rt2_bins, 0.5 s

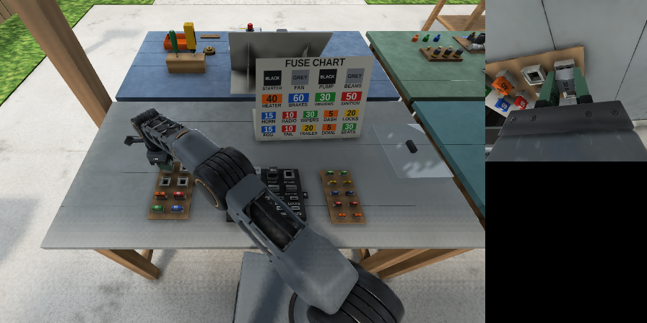R 446 507 48, 1 0 -100, 99 14 1, 27. Base. Head 8 54. Camera 13 177 703, 58 8 -81, 14 -99 0

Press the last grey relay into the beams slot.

0 130 81 169 128 128 128 255 128 128 128 128 128
